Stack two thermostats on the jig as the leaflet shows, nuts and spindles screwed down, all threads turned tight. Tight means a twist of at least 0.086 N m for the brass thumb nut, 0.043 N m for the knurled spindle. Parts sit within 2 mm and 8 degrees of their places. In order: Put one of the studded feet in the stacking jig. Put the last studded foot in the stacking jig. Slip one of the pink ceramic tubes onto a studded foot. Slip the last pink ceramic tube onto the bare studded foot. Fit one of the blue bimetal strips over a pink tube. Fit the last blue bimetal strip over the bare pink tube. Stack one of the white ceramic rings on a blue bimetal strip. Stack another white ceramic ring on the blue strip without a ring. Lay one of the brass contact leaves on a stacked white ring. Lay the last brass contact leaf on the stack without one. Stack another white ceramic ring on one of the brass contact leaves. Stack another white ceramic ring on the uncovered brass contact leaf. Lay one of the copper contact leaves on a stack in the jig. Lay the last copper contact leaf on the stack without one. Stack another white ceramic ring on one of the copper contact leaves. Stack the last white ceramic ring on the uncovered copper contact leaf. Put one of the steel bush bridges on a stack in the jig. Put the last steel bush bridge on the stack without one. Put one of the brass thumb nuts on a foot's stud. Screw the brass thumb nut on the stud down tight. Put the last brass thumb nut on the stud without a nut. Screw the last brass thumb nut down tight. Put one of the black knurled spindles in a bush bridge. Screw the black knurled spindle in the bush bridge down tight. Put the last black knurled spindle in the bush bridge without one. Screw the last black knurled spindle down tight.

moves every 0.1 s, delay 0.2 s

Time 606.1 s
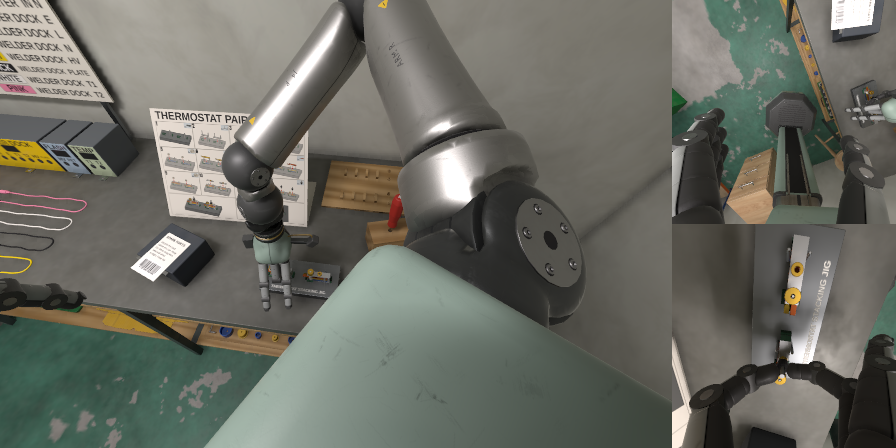C552 R467645329500600500499500400007t500486629i523596635m500510630r477598633e512524361 L415570264501600499561500579126t500576645i523426647m500426647r477426647e401487190 E448552

R501500500500549501500t500505497i500499501m500492496r500493504
R501500500499549500500i500495503r500494504
R501500499499548500500t500506497i500494504m500491495r500495503
R501500499500548500500i500497502m500490495r500495503
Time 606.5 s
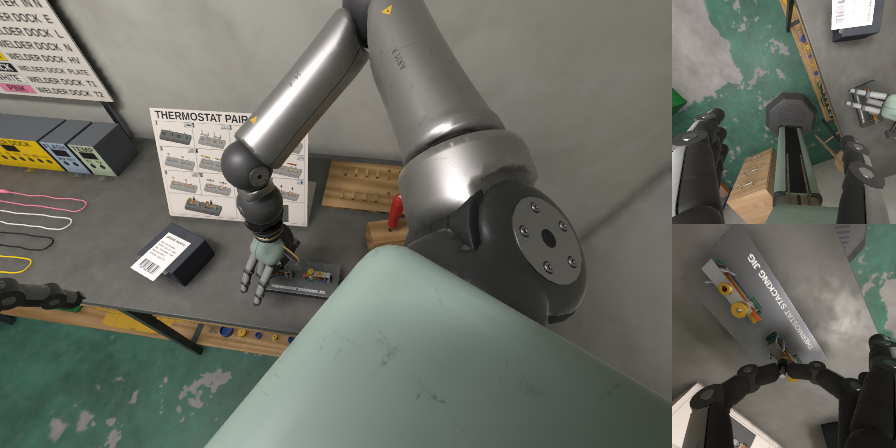C552 R467645330500600501432500427007t500486629i523595636m500511630r477591638e514526363 L415570264501600499561500579126t500576645i523426647m500426647r477426647e401487190 E448552

R501500499500548501500t500507496i500501499m500489494r500494503
R501500500500549501500i500503498r500494503
R501500500499548500500r500495503
R501500500499546500500
